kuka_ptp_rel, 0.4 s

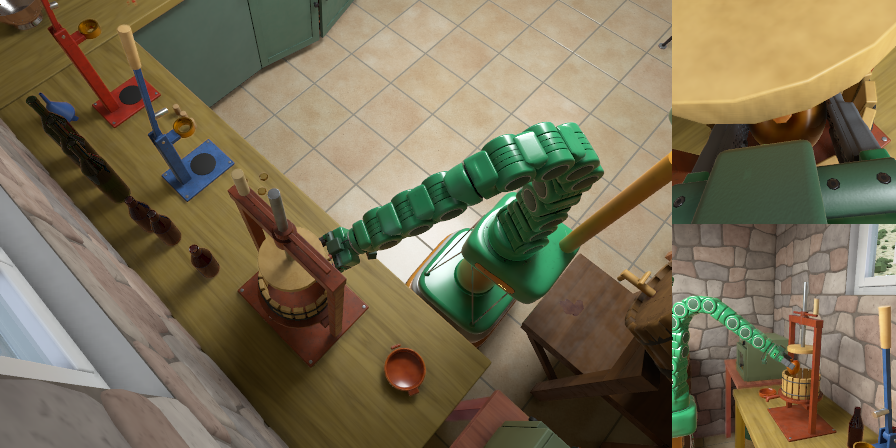R joints 31 2 0 29 -2 0 1, 633 -353 1174, 72 -43 -54, -52 -86 0, 70. Camera 865 -58 2294, -29 -27 -92, -67 74 0

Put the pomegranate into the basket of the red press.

PTP_REL {A1 -0.07, A2 2.34, A3 -0.13, A4 -1.47, A5 0.01, A6 0.92, A7 -0.03}
GRIP(63.7)
